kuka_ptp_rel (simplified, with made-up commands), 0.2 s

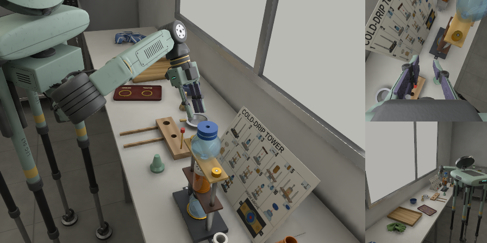R joints 45 120 -63 118 -79 103 -80, 642 113 285, 43 -18 -89, -38 -93 0, 33. Torso joints 610. Base. Camera 903 -628 785, -31 76 -57, 92 40 4

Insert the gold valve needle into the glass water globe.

PTP_REL {A1 -6.60, A2 0.17, A3 -3.84, A4 4.16, A5 -1.79, A6 1.47, A7 11.63}
SET_torso({t1 -2.1})
